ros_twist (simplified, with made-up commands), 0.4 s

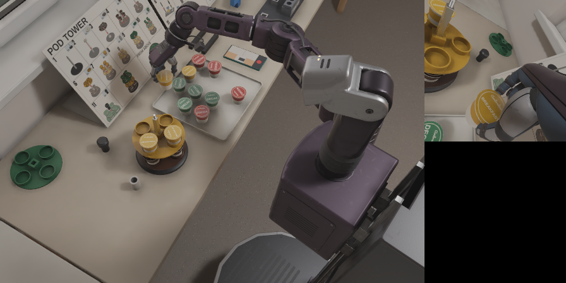R 616 -117 162, 0 1 -100, 39 92 1, 26, tips 12 12 104, 13 64 105, 6 38 53, -9 35 47, -18 34 43. Base. Camera -1 396 999, 36 -42 -83, -77 -64 0

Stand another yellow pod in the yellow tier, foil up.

twist: {linear: {x: -0.065, y: 0.223, z: 0.029}, angular: {x: 0.01, y: 0.00, z: 0.27}}
gripper: {position: 0.012}
thumb: {thumb_x: 0.001, thumb_y: -0.017, thumb_z: 0.003}
index: {index_x: -0.002, index_y: 0.015, index_z: 0.003}
middle: {middle_x: 0.000, middle_y: -0.003, middle_z: 0.006}
ring: {ring_x: 0.001, ring_y: 0.002, ring_z: 0.004}
little: {little_x: -0.001, little_y: 0.002, little_z: 0.003}
cmd_vel: {linear: {x: 0.000, y: 0.000}, angular: {z: 0.000}}
